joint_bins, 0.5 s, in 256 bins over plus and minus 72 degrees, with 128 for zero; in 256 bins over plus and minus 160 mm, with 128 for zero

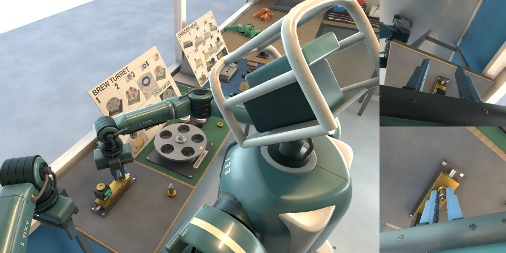R joints 84 -7 -88 59 -96 90 -80, 495 92 56, -1 0 -100, -57 -82 1, 15. L joints 111 72 -98 114 -79 98 -27, 391 332 178, 1 0 -100, 94 34 1, 48. Torso joints 354. Base. Camera -30 390 761, 46 -60 -66, -79 -61 0

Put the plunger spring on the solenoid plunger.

131 129 130 130 130 131 129 56 128 128 128 128 128 128 128 111 128 128 128 128
